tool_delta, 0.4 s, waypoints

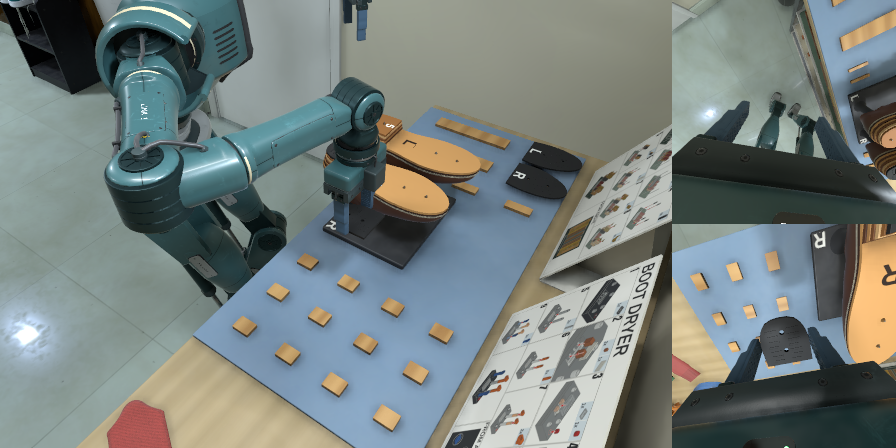R 30 581 621, 1 100 -1, 57 0 82, 65. L 42 506 1201, 1 100 1, 29 1 -96, 92. Base. Camera 786, 0 70 72, 100 0 0

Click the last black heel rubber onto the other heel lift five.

R562636477500500500489 L500500500 B500500500
